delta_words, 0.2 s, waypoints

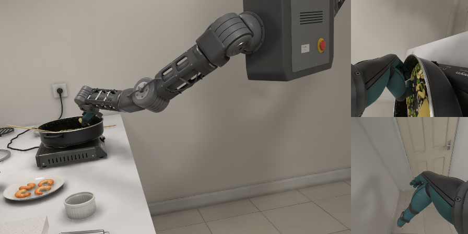R 503 66 1850, -4 68 73, 100 7 -1, 96, tips 15 -12 123, 21 106 124, 4 106 125, -13 107 122. L -435 358 1566, -54 77 33, -32 17 -93, 0, tips 17 -34 106, 19 -55 108, 7 -43 70, -10 -41 61. Base. Camera 490, -2 23 97, 100 9 0

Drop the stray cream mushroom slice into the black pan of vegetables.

R right 0 L right 0 open 7t500505501i499493500m500500501r500500501
